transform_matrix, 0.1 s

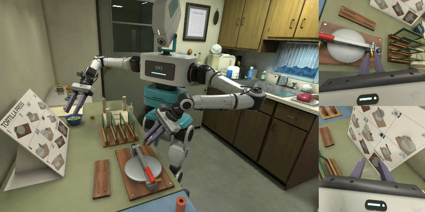R 516 -326 994, 69 14 -71, 20 -98 0, 49. L 448 138 947, 26 -53 -81, -34 -83 44, 17. Base. Camera 1017 520 1398, -80 -47 -37, -52 85 5
right matrix: 0.695 0.197 0.691 0.516 0.140 -0.980 0.139 -0.326 0.705 0.000 -0.709 0.994; gripper: 0.049
left matrix: 0.905 -0.338 0.259 0.448 -0.157 -0.831 -0.534 0.138 0.395 0.442 -0.805 0.947; gripper: 0.017
base: 0.000 0.000 0.000

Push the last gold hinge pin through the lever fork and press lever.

right matrix: 0.696 0.196 0.691 0.516 0.140 -0.981 0.137 -0.326 0.704 0.001 -0.710 0.993
left matrix: 0.861 -0.480 0.168 0.417 -0.279 -0.722 -0.633 0.153 0.425 0.498 -0.756 0.937; gripper: 0.000
